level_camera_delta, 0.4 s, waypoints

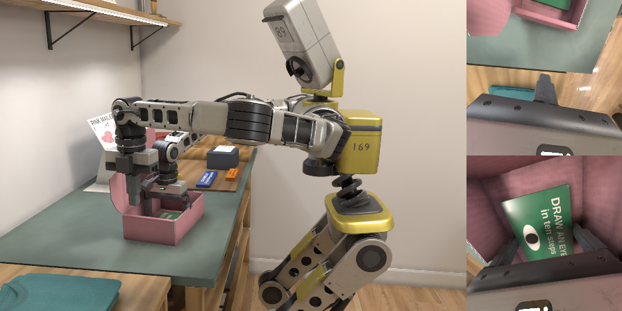R -189 482 1106, 0 100 0, -96 0 27, 104. L -228 337 892, 0 100 0, 96 0 -26, 0. Base. Camera 499, 0 25 97, 100 -1 0

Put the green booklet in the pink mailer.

R500496500500500500506 L500500500 B500500500
